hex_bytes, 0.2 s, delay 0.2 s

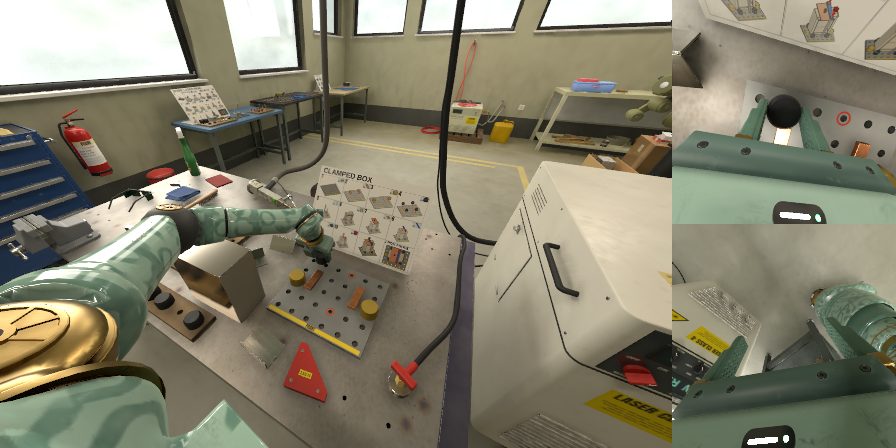R 505 355 -193, -1 100 -1, -85 -1 -53, 110. L -50 548 544, 15 94 30, 90 0 -44, 44. Base. Head 33 37. Camera 606, 0 60 80, 100 0 0

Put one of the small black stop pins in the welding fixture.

8008008008008008000008007FF8007F17FD806B21800800800800800
